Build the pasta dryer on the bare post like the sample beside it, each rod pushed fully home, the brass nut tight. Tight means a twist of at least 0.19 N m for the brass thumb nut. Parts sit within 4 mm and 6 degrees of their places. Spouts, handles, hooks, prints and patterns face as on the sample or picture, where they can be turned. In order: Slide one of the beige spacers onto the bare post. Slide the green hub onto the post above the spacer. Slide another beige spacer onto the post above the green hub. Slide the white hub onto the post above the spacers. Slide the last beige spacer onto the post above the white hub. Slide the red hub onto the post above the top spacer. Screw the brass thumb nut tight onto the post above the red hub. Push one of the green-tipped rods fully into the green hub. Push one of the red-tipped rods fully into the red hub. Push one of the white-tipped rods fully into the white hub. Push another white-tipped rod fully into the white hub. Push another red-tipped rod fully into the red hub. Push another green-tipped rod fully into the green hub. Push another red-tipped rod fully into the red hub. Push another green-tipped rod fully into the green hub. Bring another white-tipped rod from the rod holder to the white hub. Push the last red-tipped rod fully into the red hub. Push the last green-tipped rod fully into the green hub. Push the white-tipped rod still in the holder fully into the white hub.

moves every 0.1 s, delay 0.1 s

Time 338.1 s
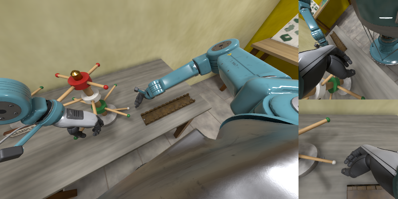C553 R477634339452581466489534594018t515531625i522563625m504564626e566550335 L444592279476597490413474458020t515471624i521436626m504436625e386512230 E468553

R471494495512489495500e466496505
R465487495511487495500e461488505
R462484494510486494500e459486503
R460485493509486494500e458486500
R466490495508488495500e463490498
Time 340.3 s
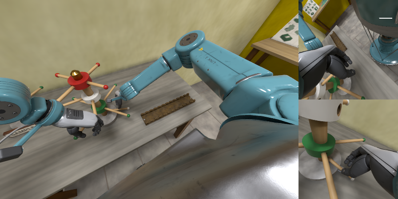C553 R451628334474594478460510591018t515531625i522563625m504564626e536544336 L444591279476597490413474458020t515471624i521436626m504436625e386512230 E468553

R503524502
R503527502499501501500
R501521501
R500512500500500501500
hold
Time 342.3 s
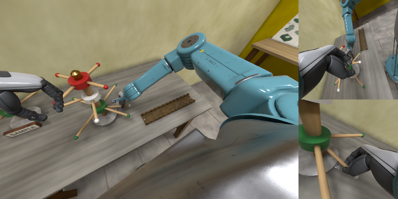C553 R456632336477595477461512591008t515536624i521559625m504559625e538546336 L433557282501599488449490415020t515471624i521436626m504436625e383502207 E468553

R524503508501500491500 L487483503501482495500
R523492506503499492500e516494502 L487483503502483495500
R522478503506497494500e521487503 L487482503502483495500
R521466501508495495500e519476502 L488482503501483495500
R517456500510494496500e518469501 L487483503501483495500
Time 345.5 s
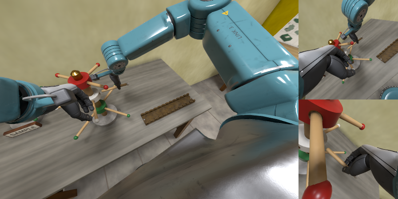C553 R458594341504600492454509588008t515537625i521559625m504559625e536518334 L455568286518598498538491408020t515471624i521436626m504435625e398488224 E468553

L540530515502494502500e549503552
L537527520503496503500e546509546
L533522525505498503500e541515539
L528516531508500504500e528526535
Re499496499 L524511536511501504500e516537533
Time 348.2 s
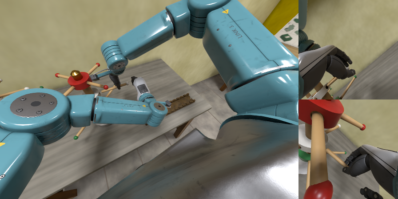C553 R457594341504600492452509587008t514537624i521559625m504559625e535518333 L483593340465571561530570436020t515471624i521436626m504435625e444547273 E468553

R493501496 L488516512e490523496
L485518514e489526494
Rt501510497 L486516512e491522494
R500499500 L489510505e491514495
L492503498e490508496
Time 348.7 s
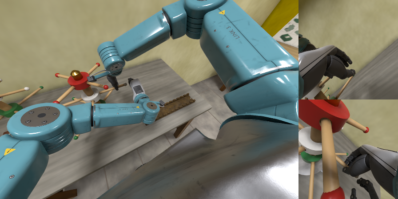C553 R455594340504600492451509587008t514537624i521559625m504559625e534518333 L477601345465571561531570436020t515471624i521436626m504435625e440557270 E468553

L493500496e490506497
L494500497e492506497
L494501498e492506497
L493500499e492506497
R499500500 L490500498e491506496
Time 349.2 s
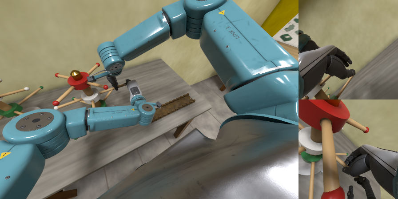C553 R455594340504600492451509587008t515537624i521559625m504559625e533518333 L474601344466571562530570436020t515471624i521436626m504435625e435560268 E468553

R498500499 L488500498e490505496
L490501498
R501500500500500500500
hold
Lm498501501
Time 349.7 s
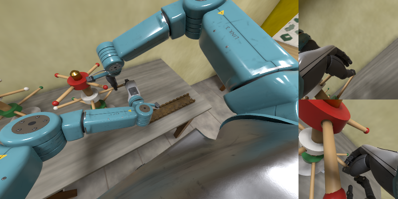C553 R454594339503600492451509587008t515537624i521560625m504560625e533518333 L473601343466571562529570435020t515471624i521436626m506435625e433562267 E468553

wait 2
Rt500505499i500497499m500497499
Rt500501500i500500501m500499500 Le496505497
Rt500499500i500501500m500501500 Lm497501499
R500500500t500498500i500501500m500502500
Rt500498499i500502499m500502499
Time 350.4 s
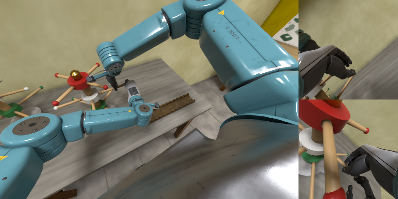C553 R454594339503600492451509587010t515536624i521561626m504561626e533518333 L473601343466571562529570435020t515471624i521436626m505436626e432563267 E468553

Rt500497500i500503500m500503500
Rt500493500i500506500m500505500 Lm498500500
Rt500493500 L494500499
Ri500502500
hold
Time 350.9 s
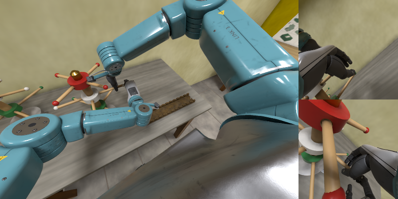C553 R454594339503600492451509587022t515530624i521567625m504566626e533518333 L472601343466571562529570435020t515471624i521436626m504436625e432563267 E468553

L494500499
R498500499 L493500498m498499500e496506497
R497496499 L490500497e492510494
R496489499 L485501495e488512491
R496485499 L482501494e485511490
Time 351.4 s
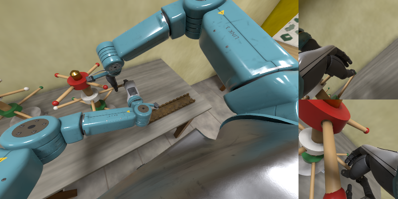C553 R454593339503600492451509587024t515527624i521567625m504567626e533518333 L471601343466571562529570435020t515471624i521436626m504436625e431565265 E468553

R496485499 L481501493e485510491
R496489499 L484500495m499500500e488507493
L485501497
hold
R498500499 Lm497501499
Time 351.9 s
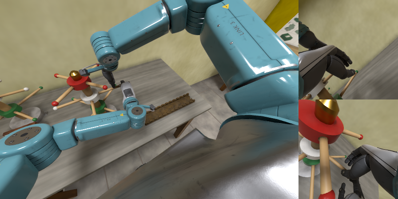C553 R452587339503600492451509587024t515527624i521567625m504567626e532515331 L468601341467571562528570434020t515471624i521436626m505435625e425569262 E468553

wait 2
Lm497502500
L487501498501496499500
R496500499
Lm496503500
R497500498
Lm496503499
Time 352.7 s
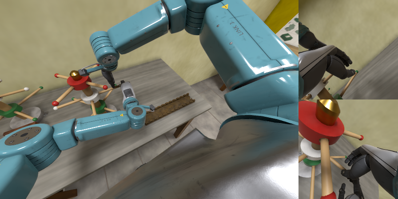C553 R452587339503600492451509587024t515527624i521567625m504567626e532515331 L468601341467571562527571434020t515471624i521436626m505435626e425569262 E468553

hold
Lt500501500i500498500m496501499
R498492502501496500500 Lt500507500i500493500m495495499
R499482506501492500500 Lt500513500i500488500m494487499
R500472510501488501500 Lt500516500i500484500m493481499
R500464513500485501500 L487501498t500514500i500486500m492480498
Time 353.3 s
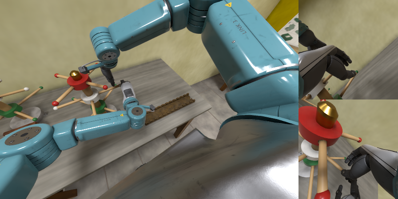C553 R452584340504600493446508584024t515527624i521567625m504567626e534514332 L468601341467571562527570434032t515477624i521429626m504429625e425569262 E468553

R503460510501483501500 L498500501m492484498e507508498
R507459505501482501500 L511499506m492488499e521516498
R511458498501482501500 L518493505m493490500e524516498
R516458494501482501500 L519488501500499499500m496495500e518512498
R521459489501482501500 L510478499497502499500m504505502e504505498
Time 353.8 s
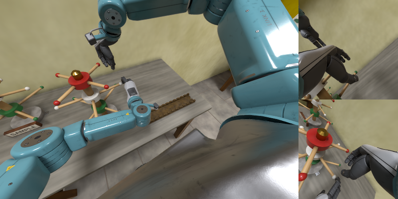C553 R456563345503600496423505563024t515527624i521567625m504567626e547509332 L472600343465571561529570435064t515491624i521416626m497408623e433574262 E468553

R523459485500482501500 L498466498495504499500m507508502e488494501
R523459482500482501500 L487457496493505500500m507507502e475478505
R523459482501481500500 L480452496491506500500m504504500e469468506
R524459481501481500500 L477450495490507499500e465459505
R524459481500482501500 L475451492490507499500e465458501
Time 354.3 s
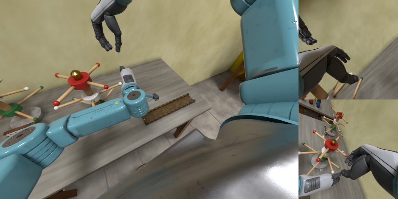C553 R468540337502600498406502534025t515527624i521567625m504567626e561505329 L470582341470577556525563426061t515491624i521415626m504415625e425567263 E468553

R524460481500483501500 L474452488489507499500e468465495
R523461482500484501500 L474454484489508499500e470471491
R519469485500486500500 L473457480489509498500e471474488
R513478490500490500500 L472460476489509498500
R507488494500495500500 L472462472489509498500
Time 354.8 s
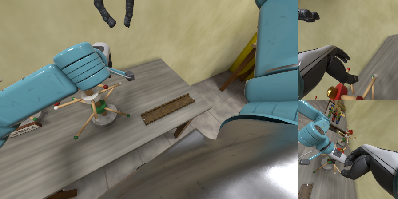C553 R480520327500600500400500504025t515527624i521567625m504567626e569502327 L457557333480588543514546412060t515491624i521415626m504416625e407549260 E468553

R502496498500498500500 L472465469489509497500
R500500500 L472467468488509497500
L472469467488509497500
L472469466489508497500
L472471465489508497500e478474473
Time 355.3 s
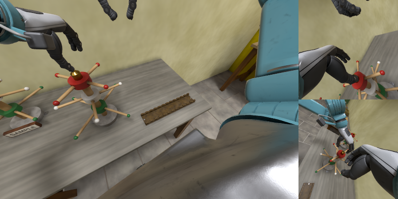C553 R482516326499600500400499499025t515527624i521567625m504567626e569502326 L442538316490596527500527404060t515491624i521415626m504416625e394539249 E468553

L471472465489508498500e477471468
L470473464489508498500e480472466
L471474464489508497500e484475467
L472476466490507497500e486475465
L477481472492506498500e491480473
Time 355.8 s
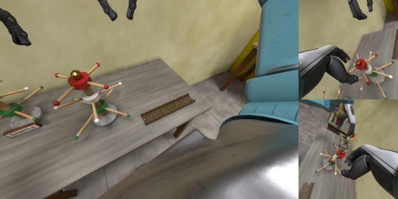C553 R482517326500600500400500499025t515527624i521567625m504567626e569502326 L425522294498600507484507402060t515491624i521415626m504416625e382523229 E468553

Re500500500 L484486480494505499500e496487483
L492492489e498492490
hold
L499500500499500500500
hold
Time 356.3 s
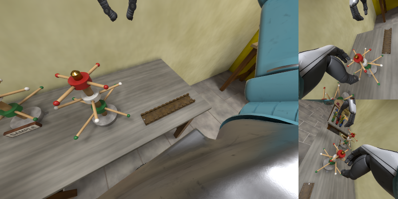C553 R482517326500600500400500499025t515527624i521567625m504567626e569502326 L419517286500600501479501402060t515491624i521415626m504416625e380519223 E468553

hold
hold
hold
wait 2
R502500500
hold
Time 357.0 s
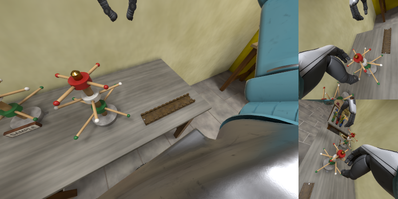C553 R482517326500600500400500499025t515527624i521567625m504567626e569502326 L419517286500600500479500402060t515491624i521415626m504416625e381519224 E468553

R501500501
hold
R500500500
Rt500499500i500501500
R499505504501501502500t500498500m500501499
R498514510503503505500
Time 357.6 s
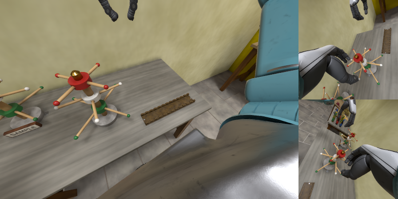C553 R482517326500600500400500499025t515527624i521567625m504567626e570502326 L419517286500600500479500402060t515491624i521415626m504416625e381519224 E468553

R496525517504505509500i500501500m500501500
R495533522506506513500
R494537524507507515500e527526500
R494539523507508515500
R494540520506507516500
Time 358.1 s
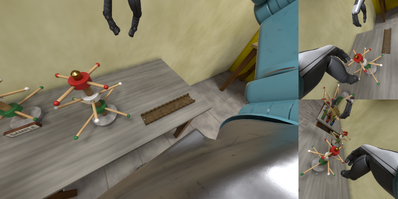C553 R479531336482598510402481507028t515526624i521568625m504568625e579512327 L419517286500600500479500402060t515491624i521415626m504416625e381519224 E468553

R494541517506507516500
R495541514505507516500
R495542509505506517500
R496540505505506516500
R497537503504505515500e507538498
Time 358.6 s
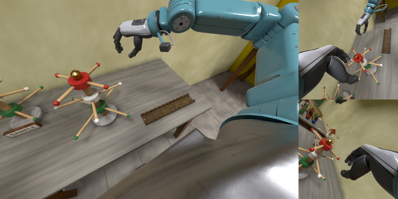C553 R475552345456587523414452516028t515526624i521568625m504568625e589528327 L419517286500600500479500402060t515491624i521415626m504416625e381519224 E468553

R497534503504505514500e506542497
R497534501504505513500e503542496
R496534498504506513500e500541495
R494535496504507514500e496547493
R492535494504508515500
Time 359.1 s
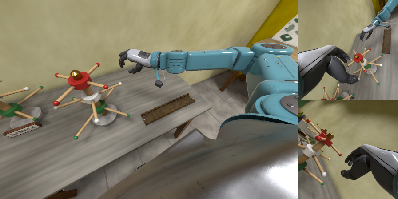C553 R472572345437570534433429521028t515526624i521568625m504568625e591554324 L419516286500600500479500402060t515491624i521415626m504416625e381519224 E468553

R491533490505510514500
R488528486506513512500
R486521483506514510500
R484516480506515509500
R483511478506516507500
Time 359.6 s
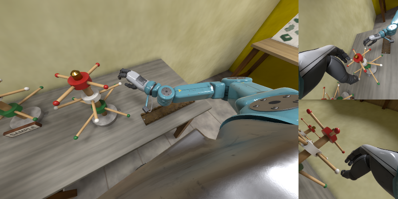C553 R467585340432552551454415525028t515526624i521568625m504568625e584577318 L419517286500600500479500402060t515491624i521415626m504416625e381519224 E468553

R482507477506517506500
R481505478506517505500
R481504480505516504500
R483504485504513504500
R485505492503509503500
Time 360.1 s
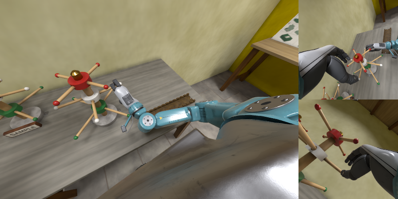C553 R458589330446538575472408527028t515526624i521568625m504568625e562599305 L419517286500600500479500402060t515491624i521415626m504416625e381519224 E468553

R490504497502505501500
hold
hold
R500500501500500500500
hold
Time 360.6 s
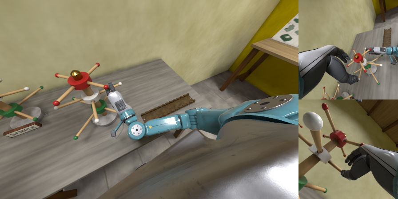C553 R454590328452535581477406526028t515526624i521568625m504568625e554603301 L419517286500600500479500402060t515491624i521415626m504416625e381519224 E468553

R500500500 L500500500
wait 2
R500500501m500499500
R497502506t500501501i500498500
R494505511t501509499i500494499m500496499
R492506514t500501500i500499500m500498500
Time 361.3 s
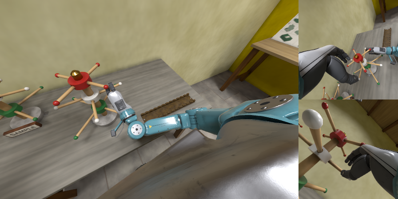C553 R453590329453534581477406526027t515526624i521568625m504567625e553603301 L419517286500600500479500402060t515491624i521415626m504416625e381519224 E468553

R491505515t501505499i500497500m500498500
R492505513t502517495i499489497m501494498
R494505511t500502500i500499500m500499500
R497503506t501510497i500493498m500495499
Rt499489503i501506502m500502501
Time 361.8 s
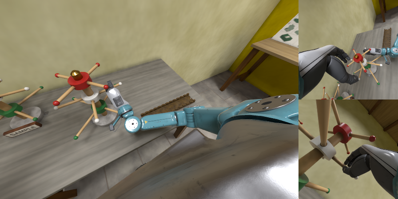C553 R449593336452534581477406526007t516539622i521559624m504562624e551602302 L419517286500600500479500402060t515491624i521415626m504416625e381519224 E468553

R499500501t499489503m500502501
Rt498487503i500506502
R500500500500500501500t499496501i500502501
R500500500t500501500
R500500500t500509500i500493500m500495500
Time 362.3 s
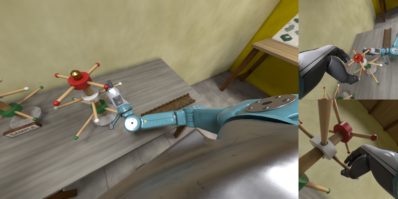C553 R449593336452534581478406526023t515526625i521565626m504564625e550602303 L419517286500600500479500402060t515491624i521415626m504416625e381519224 E468553

Rt500508499i500492499
Rt500507499i500492499m500494499
Rt500506500i500493500m500494500
Rt501500500i500499500m500499500
Rt501506498i499496498m500499499
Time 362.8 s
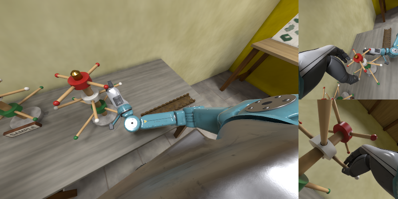C553 R449593336452534581478406527009t515534625i522558626m504558626e550602302 L419517286500600500479500402060t515491624i521415626m504416625e381519224 E468553

Rt501513495i499493496m500498498
Rt501517494i499490496m500496498
hold
Ri499489496m501495498
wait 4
R500500499
R500500498499501501500
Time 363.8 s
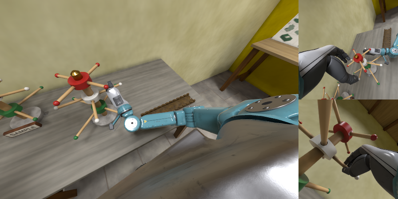C553 R449594336452534581478406527007t515535624i521557625m505558625e550602302 L419517286500600500479500402060t515491624i521415626m504416625e381519224 E468553

R500501498499502501500
R500501498499503501500
R500501498499503501500
R500501497499502502500
R500501497500502502500
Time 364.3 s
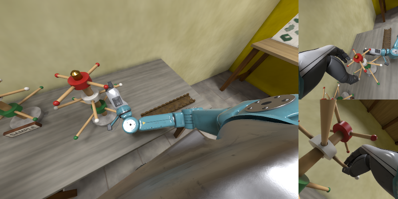C553 R449594336455535582481406529007t515535624i521557625m505558625e548603301 L419517286500600500479500402060t515491624i521415626m504416625e381519224 E468553

R500501497500502501500
R499501498499501501500
hold
R499501499500500500500
hold
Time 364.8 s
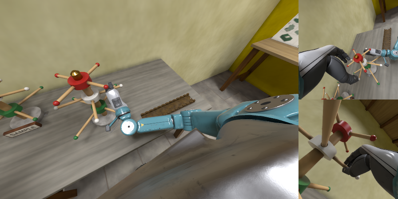C553 R449594335456534583484406530007t514536624i521557625m505558625e547604299 L419517286500600500479500402060t515491624i521415626m504416625e381519224 E468553

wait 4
Rt501508498i500494498m500497499
Rt501500500i500499500m500499500
Rt500499500i500501500m500501500
Rt500499500i500502500m500502500
Rt500498500i500502500m500503500
Rt500497500i500503500m500503500
Rt500492500i500508500m500508500
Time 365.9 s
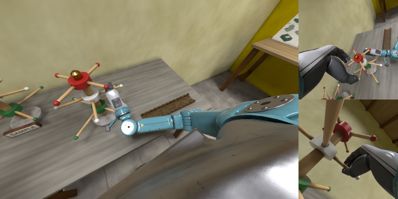C553 R449594335456534583484406530014t514532624i521561626m505561626e547604299 L419517286500600500479500402060t515491624i521415626m504416625e381519224 E468553

Rt501487500i500513500m500513500
Rt501484500i500517500m500516500
Rt501483500i500517500m500516500
hold
hold
